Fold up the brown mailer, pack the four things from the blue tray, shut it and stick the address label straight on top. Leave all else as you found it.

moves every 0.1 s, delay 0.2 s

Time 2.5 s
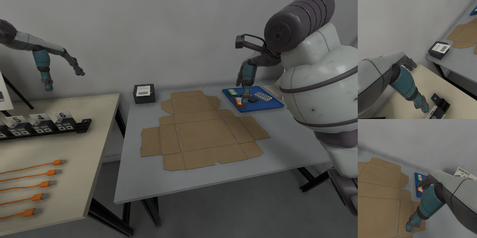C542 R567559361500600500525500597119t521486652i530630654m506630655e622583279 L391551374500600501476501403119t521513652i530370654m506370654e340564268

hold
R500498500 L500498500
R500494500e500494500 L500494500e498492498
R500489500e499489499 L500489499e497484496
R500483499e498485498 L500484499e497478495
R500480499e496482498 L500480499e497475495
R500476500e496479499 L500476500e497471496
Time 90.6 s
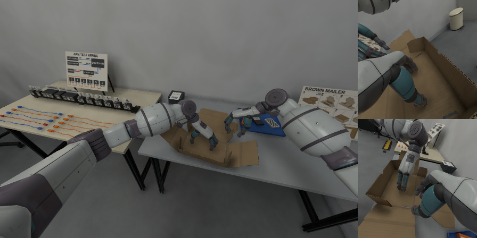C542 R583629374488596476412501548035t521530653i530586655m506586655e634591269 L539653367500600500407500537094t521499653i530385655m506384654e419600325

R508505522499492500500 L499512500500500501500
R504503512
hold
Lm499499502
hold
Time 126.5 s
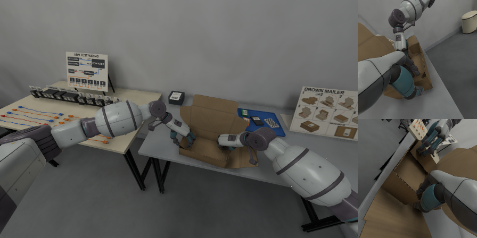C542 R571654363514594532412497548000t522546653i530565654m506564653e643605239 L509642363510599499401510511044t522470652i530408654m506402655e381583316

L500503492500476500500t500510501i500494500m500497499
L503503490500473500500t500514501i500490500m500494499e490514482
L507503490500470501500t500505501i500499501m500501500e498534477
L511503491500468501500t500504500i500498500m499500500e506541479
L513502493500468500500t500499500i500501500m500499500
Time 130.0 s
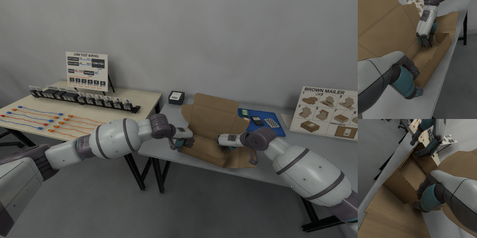C542 R571654363514594532412497548000t522546653i529565654m506564653e643605239 L512645359503600503417504444038t521471653i530413654m506411655e380597306

L493501503499513500500t500501500i500499500m500500499
L491502506499519500500t500504500i500496500m500497499
L491502510499525500500t500501500i500499500m500500499
L493501513499529500500t500504500i500496500m499497499
L495500514499530500500t500502500i500499500m499499500
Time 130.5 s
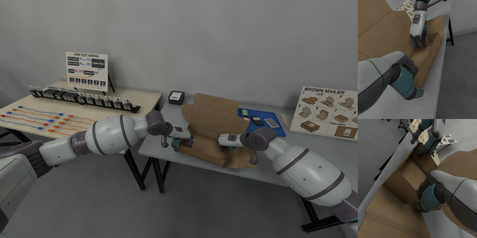C542 R571654363514594532412497548000t522546653i529565654m506564653e643606239 L508645360503600502404503471047t521475653i530409654m506407654e378591308

L498500514499531500500t500505500i500495500m499496500
L501501513499531501500t500502500i500498500m500499500e524496521
L503501512499528502500m500499500
L504500510500524503500t501498500i500501500m500498500
L504501507500516503500t501496500m500500501
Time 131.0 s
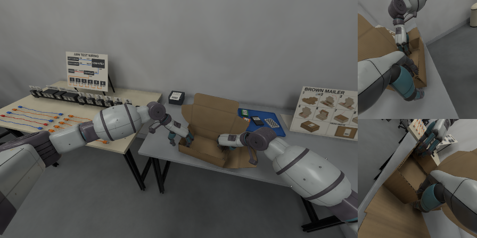C542 R572654363514594532412497548000t522546653i529565654m506564653e643605239 L507645365503600500402503520054t521479653i530405654m506403654e387588317

L504501504t501493499i500504499m500501500
L503503501i500504500m500502500
L503503500t500496500i500504500m500502500
L504503503t500497500m500502500
L506504506i500503500m500502500
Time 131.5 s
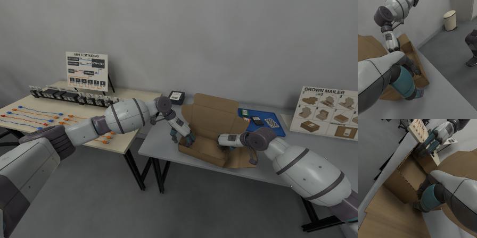C542 R571654363514594532412497548000t522546653i529565654m506564653e643605239 L508645367500600500408500538046t522472653i530407654m506403654e392589321

L508505512t500497500i500503500m500503500
L509505515500500502500i500503500
L509505517501500502500t500497500i500504500m500502500
L508505518501500502500m500502500
L505506514501500503500t500498500i500504500m500503500
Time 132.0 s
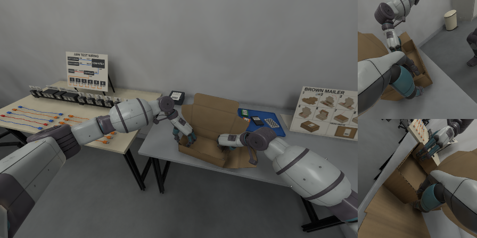C542 R571654363514594532412497548000t522546653i529565654m506564653e643606239 L512646372498600501408498538039t522468653i530410655m506407654e398589324

L503506510501500503500t500497500i500504500
Li500504499m500502500
L500502504t500497499i500504499m500502500
Li499504499m500503500
hold
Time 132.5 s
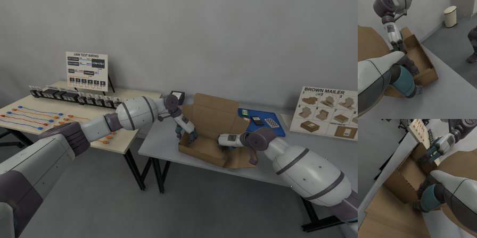C542 R571654363514594532412497548000t522546653i529565654m506564653e643605239 L513648376495600501408495538033t522465653i530413654m506410654e402589326

Lt499499500
hold
Li500503500
Lt500499500i500504500
Lm500501500
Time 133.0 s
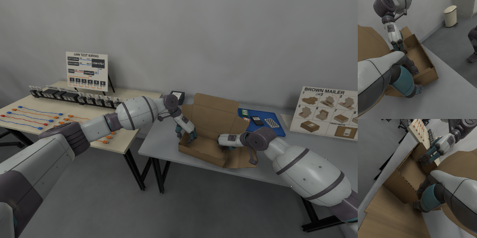C542 R571654363514594532412497548000t522546653i529565654m506564653e643606239 L513648376495600502408495538028t522463652i529415654m506413654e402589326

Lt500499500i500504499m500502500
Lt500499500
Lt500499500i500504499
L500502501t500499500
Lt500499500
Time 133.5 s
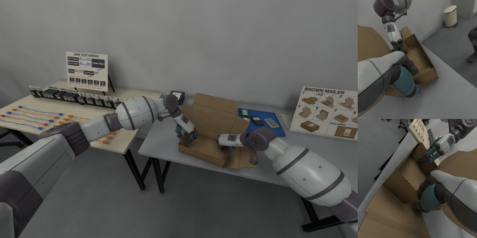C542 R571654363514594532412497548000t522546653i529565654m506564653e643605239 L513648376495600502408495538025t522461652i530417654m506414654e402589326

Lt500499500m500501500
hold
L499502502t500499500i500504500
L496504503t500498499i500505499m500502499
L496504504t500497499i500505499
Lt500496500i500506499m500502500
Lt500496500i500506499m500502500
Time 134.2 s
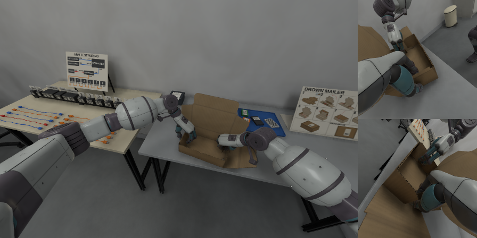C542 R571654363514594532412497548000t522546653i529565654m506564653e643606239 L512648377495600502408495538022t522459652i530418654m506416654e402589325

Lt500496500i500506499
Lt500495498i500508498m500503499
Lt500495498i500509498m500504499
Lt500494498i500509498
Li500509498
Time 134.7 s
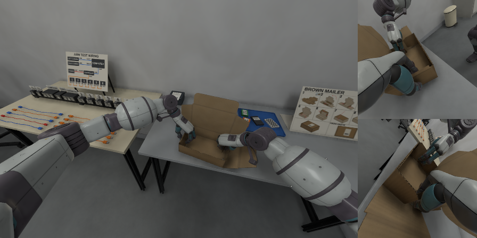C542 R571654363514594532412497548000t522546653i529565654m506564653e643605239 L512649377495600502408495538015t522454651i530420654m506418654e402590325

R500501501500500500500 Lt501493498i500509497m500503499
Lt501492498i500510497m500503499
R500502502 L501501501t501491497m500503499
Lt501490497
Lt501488496i499510497
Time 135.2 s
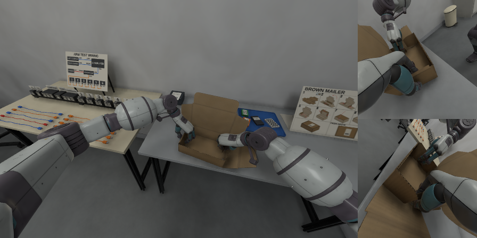C542 R571653363514594532413497548000t522547653i530565654m506564653e643605238 L512649377495600502408495538011t522454651i530423654m506421653e402589325

L500501499m500503500
L500500498t501486496i499511497
L500499497t501486495m500503499
Lt502484495i500512496m500504499
Lt502484494i500513496
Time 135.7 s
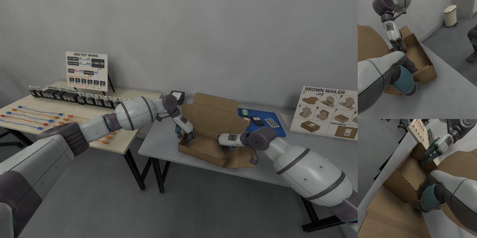C542 R572653363514594532412497548000t522547653i530565654m506564653e643605238 L512648376495600502408495538009t522453651i529424654m506422653e401589324

L501500500t502483494i500514496m500504499
Lt502482493i500515495m501505498
Lt502481493i500515495
L500501500t502480492i500516494m500505498
L498502501t502480492m500505498
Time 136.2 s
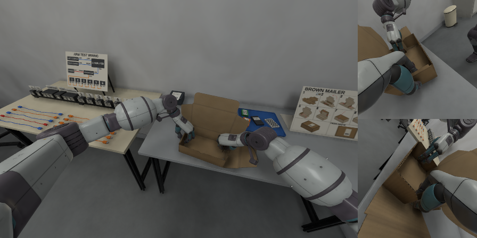C542 R572653363514594532412497548000t522547653i530565654m506564653e643605238 L512648376495600502408495538006t523451651i530426654m506424653e401589324

L497503502t502480492i499517494
Lt502479492i499518493m500506498
Rm500496498
Lt502478490i499520492m500508497
Lt502477490i499521492
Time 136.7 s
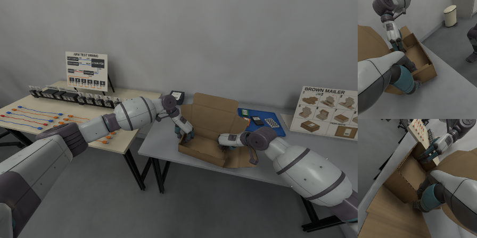C542 R571653363514594532412497548000t522547653i530565654m506564653e643605238 L511649377495600502408495538003t523449651i530426654m506425653e401589324

Lt502476489i499522491m501509497
hold
Lt503474488i499523490
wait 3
L499500499
L499499499
hold
hold
L500500500
Rt501516495i499490496
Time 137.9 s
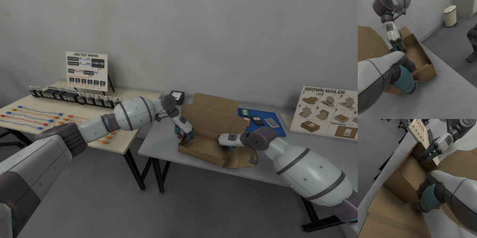C542 R571653363514594532412497548000t522546654i530565654m506565653e643605238 L511648376495600502408495538003t523449651i530426654m506425654e400589324

Rt500508498i500495498m500498499
Rt500499500i501500500m500501500
Ri500501500
Ri500501500m500501500
Rt500499500i500501500m500501500
Rt500498500i500502500m500502500
Rt500494500i500506500m500506500
Rt500490500i500512500m500510501
Rt500485500i500517500m500512501
Rt500484500i499516499m500509501
Rt500484500i500508499m500505500
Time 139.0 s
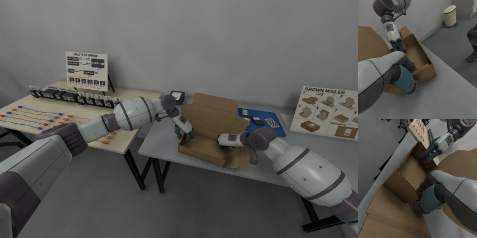C542 R571654363514594532412497548012t522542652i530575654m506574654e643605238 L511648376495600502408495538003t523449651i530426654m506425654e400589324

Rt500486501i500499500m500503500
R503497499497498501500t501485501i500499501m500505500
R505490499492495503500t501487501i500501501m500505500
R507483500490494504500
R507481499489493504500t500502501i500501500
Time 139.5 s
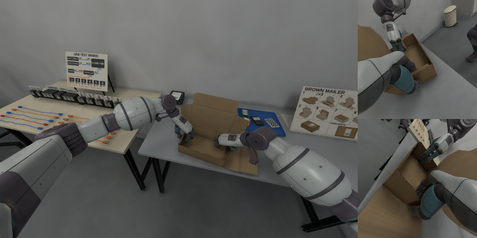C542 R572653363513595529411497546040t521523652i530585654m506584655e643603240 L511648376495600502408495538003t523449651i530426654m506425654e400589324

R504485494489494504500t500509501
R498492486490497503500t500511500
R494497480492499503500
R493499478492500503500
R493499479492500503500
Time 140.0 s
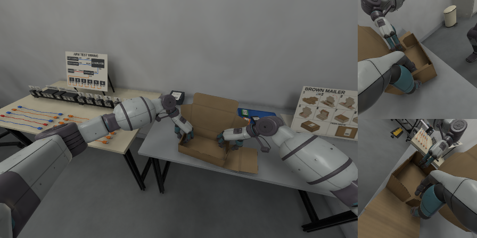C542 R573646358504599513408499539038t522528653i530586654m506586654e645599243 L510649376495600502408495538003t523449651i530426654m506425654e400589324

R493500479492500503500
R495500485494500503500
R498500493
hold
R500500500
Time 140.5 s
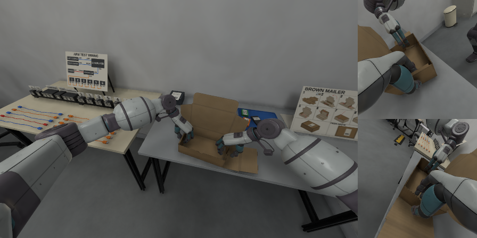C542 R569646348499600501408498539036t522529653i530586654m506586654e646599241 L511648376495600502408495538003t523449651i530426654m506425654e400589324

hold
hold
hold
R499499499
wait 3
R498502501500500499500
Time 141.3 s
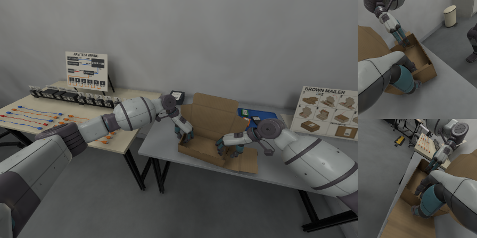C542 R569645347499600501408498539036t522529653i530586654m506586654e646599241 L511649376495600502408495538003t523449651i530426654m506425654e400589324

R496503501499501498500i500499500m500498500
Rt500503500i500496500m500495500
Rm500495500
Rt500504500i500496500m500495500
Rt499503500i500496500m500495500
R500501500t499503500i500496500m500495500
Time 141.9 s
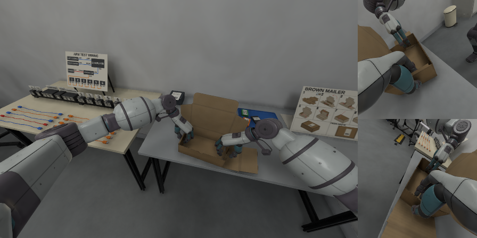C542 R568646347500600500408500540030t522532653i530583654m506581654e645599242 L511649376495600502408495538003t523449651i530426654m506425654e400589324

Rt500503500i500496500m500495500
Rt500504500i500496500m500495500
Rt500504500i500496500m500495500
Rt500504500i500495500m500495500
Rt500504500i500495500m500495500
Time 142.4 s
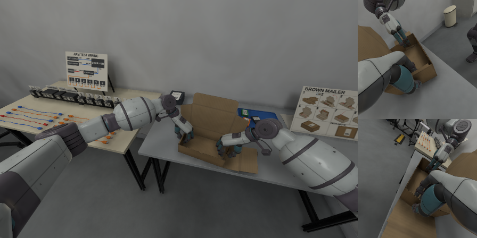C542 R568646347500600500408500540016t521537653i530576654m506573655e645600242 L511649376495600502408495538003t523449651i530426654m506425654e400589324

Rt500504500i500495500m500495500
Rt500504500i500495500m500495500
Rt500504500i500495500
Rt500505500i500495500
Rt500505500i500496500
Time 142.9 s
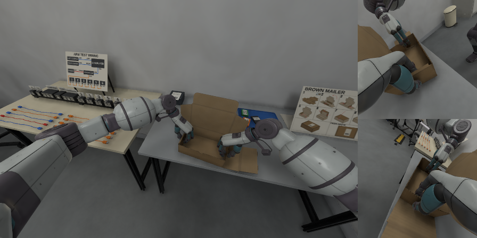C542 R568646347500600500408500540004t521542653i530569655m506566655e645600242 L511649376495600502408495538003t523449651i530426654m506425654e400589324

Rt500505499i500496499m500497499
Rt502518493i500488494m501493496
R500500500t504530487i499481490m501488494 Lt503475489i499524490m500509496
Rt504533484i499479489m501488493
Rt504533485i500478490m501487494
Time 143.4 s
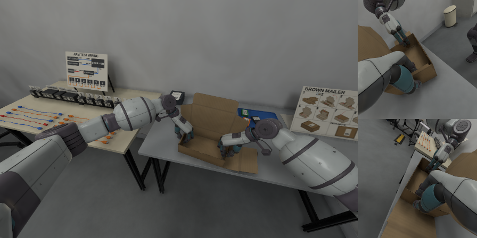C542 R568646347500600500408500540000t522546653i530565654m506564654e645600242 L511649376495600502408495538003t523449651i530426654m506425654e400589324

hold
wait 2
R500503502
R500506503
R500508503
R501510503
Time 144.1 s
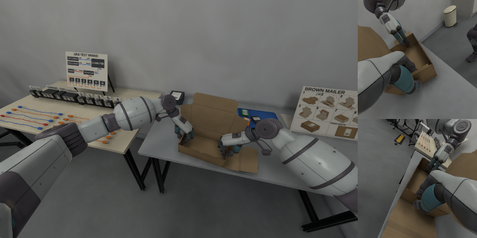C542 R568647348500600500408500540000t521546653i527563654m506563654e645600242 L511648376495600502408495538003t522449651i530426654m506425653e400589324

R501511503
hold
hold
hold
Lt503477490i499522491m500508497
Lt503481492i499519492m500506497
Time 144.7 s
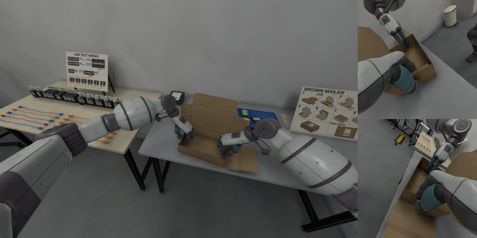C542 R568647349500600501408500539000t521546653i527563654m506563654e645600243 L511648376495600502408495538004t522450651i529426654m505425653e401589325

Lt502484494i500517493m500505498
Lt502486495i501516494
Lt502488496i500515495m501504499
Lt502488496i500514495
Li499513495m500503499
Lt501488496
Lt501489496
R502513503 Li500512496
R502516504
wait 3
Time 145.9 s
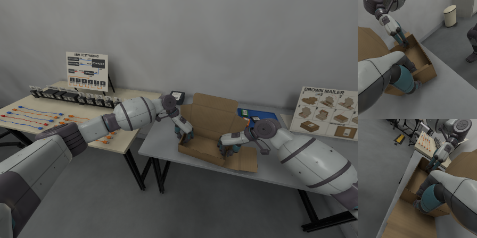C542 R568647350500600501408500539000t522546653i527563653m506563654e644601244 L511648377495600502408495538004t522451651i529426654m505425654e401589325

R502514503 L502501501t501495498i500506498m500501499
R502513503 L504501501t499500500i499500500m500501500
L505501500t500501500i500499500m500499500
L506500500
Li500499500m500498500
R501506500500500500500 Lt500498499i500499500m500498500
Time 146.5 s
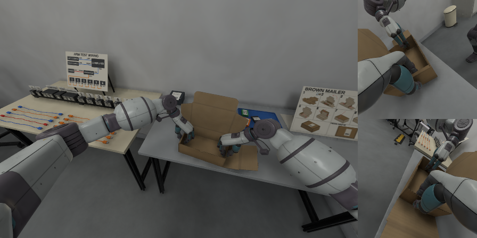C542 R568649349500600500408500540000t521546653i527563653m506563655e644601243 L512648376495600502408495538011t522456653i529425655m505424654e401589324

Lt500498499i500497500m500496500
Lt501498498i500497499
Lt501497498i500497499m500498500
Lt501496498
Lt500495498
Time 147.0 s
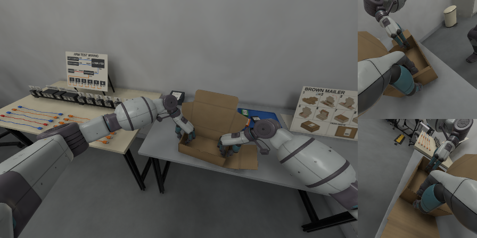C542 R568649350500600500408500540000t521546653i527563654m506563655e644601243 L512648376495600502408495538018t522458652i529420654m505420654e401590325

Lt500499500i501500500
L499501501t501491498i501507499m501504499
L497501501t502482495i500513497m501507498
L496500502t502477492i499515495m501508497
L497500502
L499501501t502482493i500512496m500506498
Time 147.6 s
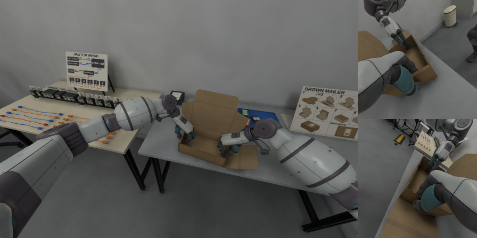C542 R568649350500600500408500540000t521546653i527563653m506563655e644601243 L511648376495600502408495538005t522451650i529426653m506424653e401589324

Lt502484494
Lt503484494i500513496
Lt503483494i500514496m500507498
Li500514495
hold
Lt503481492i499515494m500508497
hold
Rt503526490i502484493m501491495
R500504500t501509497i501495498m500497498
R500501499t499500500i499500500m499500500
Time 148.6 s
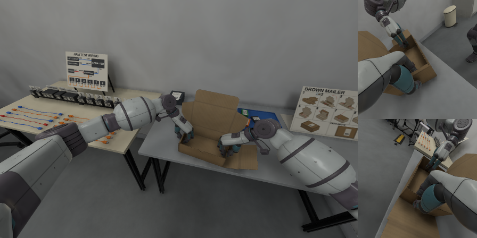C542 R568649350500600500408500540000t522546653i528563654m506563655e644601243 L511648376495600502408495538003t522450651i529426653m505426653e400589324

R499501499t499499500i498500500m500501500
Ri499501500m500501500
Rt500500499
Rt500498499i499503499m500503499
Rt500494500i499509500m500508500
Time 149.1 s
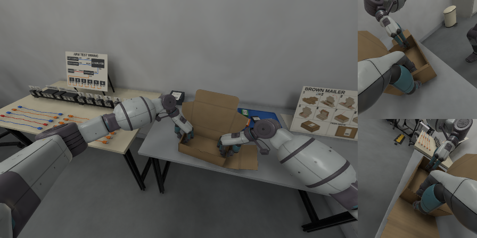C542 R568649349500600500408500540001t521543653i527565654m506565655e644601243 L511648376495600502408495538003t522450651i529426653m505426653e400589324

Rt500489500i501514500m500513500
Rt500489501i502514501m500514500
Ri502510501m500511500
hold
Rt501500500i501502500
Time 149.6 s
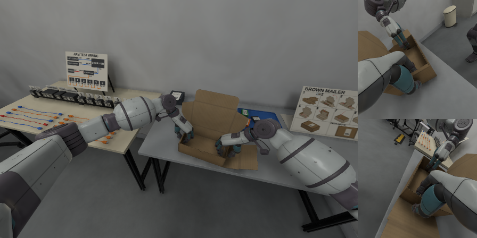C542 R568649349500600500408500540029t521532653i529581654m506581654e644601243 L511648376495600502408495538003t522450651i529426653m505426653e400589324

Rt500501500
R501500501 L500500500
R505501505501500502500t500501500
R509503509502499504500
R510504511502499504500
R510504512501500504500
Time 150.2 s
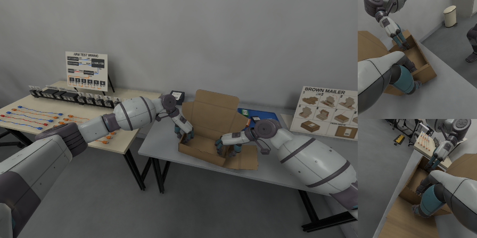C542 R570649351498600501408497539031t521532653i530583654m506584655e644601243 L511648376495600502408495538003t522450651i529426653m505426653e400589324

R506502508e500499502
R502501503500500501500
R500500500
hold
hold
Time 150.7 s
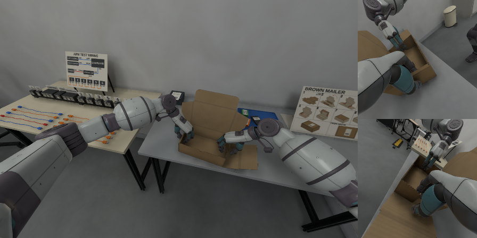C542 R572650355494600502408493539031t521532653i530583654m506584655e643601243 L511648376495600502408495538003t522450651i529426653m505426653e400589324

R499501504499500496500
R497502507498500493500t500502500i500499500m500498500
R497501506498500495500t500505500i500496500m500495500
Rt500505500m500495500
Rt500505500i500496500m500494500
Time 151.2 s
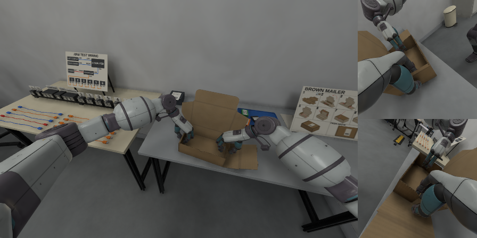C542 R572651356500600500408500539027t521534653i530582654m506582655e642600247 L511648376495600501408495538003t522450651i529426653m505426653e400589324

Rt500504500i500496500m500495500
Rt500504500i500496500m500494500
Rt500504500i500495500m500494500
Rt500504500i500495500m500494500
Rt500505500i500495500m500494500
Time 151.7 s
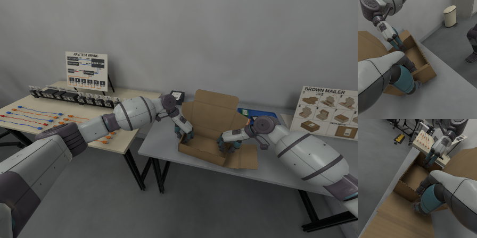C542 R572650356500600500408500539013t522541653i530575655m506572655e642600248 L511648376495600502408495538003t522450651i529426653m505426653e400589324

Rt500505500i500495500m500494500
Rt500505500i500495500
Rt499500500i500495500m500499499 Lt504482493
Rt500502499i500498500m500498499
Rt501514495i500493497m500494497
